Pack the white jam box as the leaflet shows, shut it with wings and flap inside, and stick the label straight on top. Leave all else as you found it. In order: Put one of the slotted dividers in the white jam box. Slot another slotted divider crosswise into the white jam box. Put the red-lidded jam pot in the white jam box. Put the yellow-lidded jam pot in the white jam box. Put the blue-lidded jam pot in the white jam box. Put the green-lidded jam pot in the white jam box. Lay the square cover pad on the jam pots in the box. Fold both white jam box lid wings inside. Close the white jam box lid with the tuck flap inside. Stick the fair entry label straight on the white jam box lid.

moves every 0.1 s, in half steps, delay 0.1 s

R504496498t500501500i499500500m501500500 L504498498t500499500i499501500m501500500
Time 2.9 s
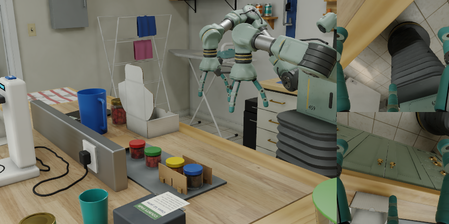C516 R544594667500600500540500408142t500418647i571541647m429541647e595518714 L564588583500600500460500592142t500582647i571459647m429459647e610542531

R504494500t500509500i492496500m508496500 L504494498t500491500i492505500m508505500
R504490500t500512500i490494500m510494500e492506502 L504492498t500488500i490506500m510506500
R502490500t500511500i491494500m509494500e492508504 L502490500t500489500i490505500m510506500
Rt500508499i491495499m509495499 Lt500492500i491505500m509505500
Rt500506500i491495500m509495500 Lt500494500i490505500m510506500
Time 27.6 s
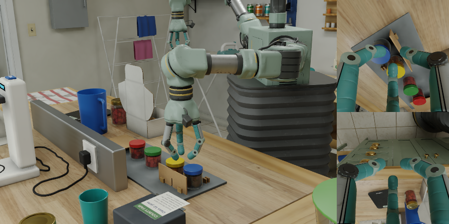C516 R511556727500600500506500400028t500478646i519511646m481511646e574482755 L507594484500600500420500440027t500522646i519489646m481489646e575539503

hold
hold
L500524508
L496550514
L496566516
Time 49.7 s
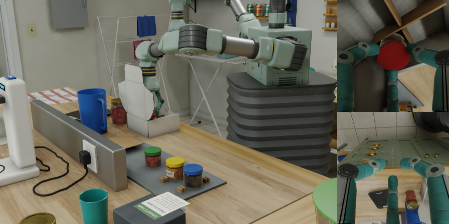C516 R511556727500600500506500400028t500478646i519511646m481511646e575482756 L478605613498599488581508558048t500532646i527484646m472484646e521528565

Lt500501500i501500500m499500500
L504498498t500502500i502499500m498499500
Lt500503500i503498500m498499500
Lt500503500m498498500
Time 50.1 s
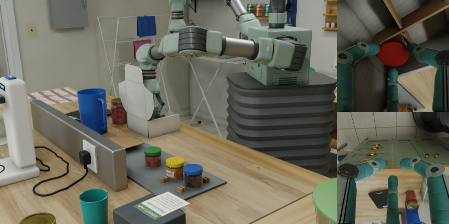C516 R511556727500600500506500400028t500478646i519511646m481511646e575482756 L479607613498599488581508558051t500534646i529483646m470483646e521530565

hold
Li502499500m498499500
Lt500501500
Lm499499500
hold
Lt500501500
hold
Li501500500
L504492496
L512464490500496500500
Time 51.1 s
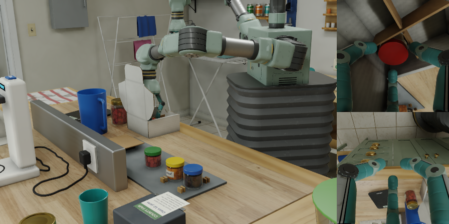C516 R511556727500600500506500400028t500478646i519511646m481511646e575482755 L479607613498599488581508558059t500538646i532481646m468481646e521530565

L526436480502490502500t500504500i504498500m496498500
L548432465502482502500
L571450449502474502500
L591474433502468500500
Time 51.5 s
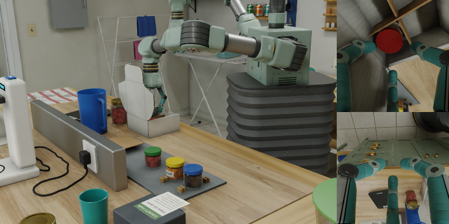C516 R511556728500600500506500400028t500478646i519511646m481511646e575482756 L482599610498599489578509562065t500541646i535480646m465480646e524524560

L599488423504462500500
L597496415504460500500
L585498409504458502500e561516395
L563498399504458502500
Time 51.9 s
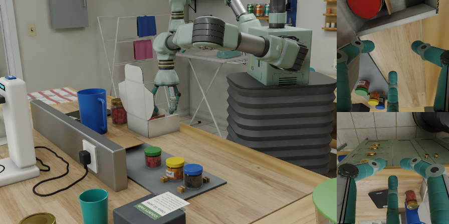C516 R511556727500600500506500400028t500478646i519511646m481511646e575482755 L499595597499600490562508578067t500542646i536480646m464479646e533522542

L540500389504458500500
L518500376504460500500
L504498370504460500500
L496498366502460502500
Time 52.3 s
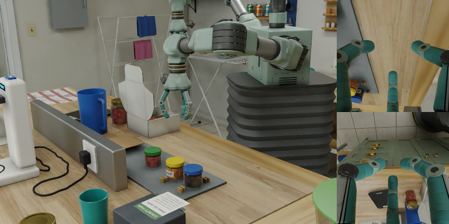C516 R511556727500600500506500400028t500478646i519511646m481511646e575482756 L507596577500600493540506592067t500542646i536480646m464479646e546525524

L494498366502458502500
L494498368502458502500
L494498368502458502500
L494498368502460502500
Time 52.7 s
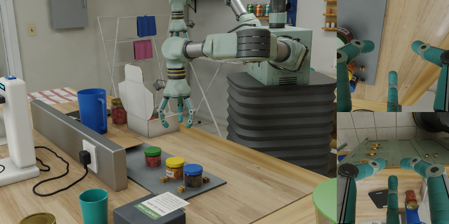C516 R511556727500600500506500400028t500478646i519511646m481511646e574482756 L506596553501600496514504599067t500542646i536480646m464479646e560528512

L494498368502460502500
L494498368504460502500
L494498368502460502500
L496498368502458502500
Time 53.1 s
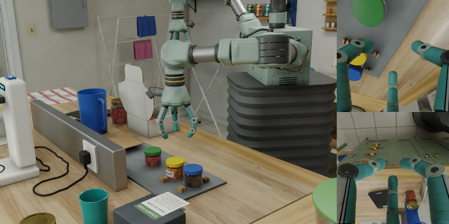C516 R511556727500600500506500400028t500478646i519511646m481511646e574482756 L504596529501600498489502599067t500542646i536480646m464479646e570531506

L496498376502462502500
L499498414502474502500
L501498460500488502500
hold
